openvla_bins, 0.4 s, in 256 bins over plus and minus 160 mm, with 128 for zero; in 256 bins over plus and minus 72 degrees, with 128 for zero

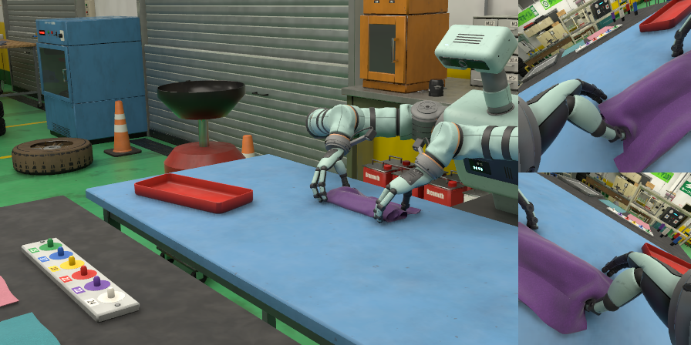R 181 53 1668, 20 98 -5, -82 14 -56, 60, tips 12 3 104, 18 75 105, 3 77 105. L 288 88 1522, -20 85 49, 81 -13 57, 64, tips 13 -1 105, 17 -77 106, 4 -78 105. Base. Camera 495, -3 -97 -25

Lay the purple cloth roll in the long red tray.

128 127 128 128 128 128 139 128 133 128 128 122 128 128 123 128 128 127 128 128 128 128 168 128 126 128 128 132 128 128 132 127 128 128 128
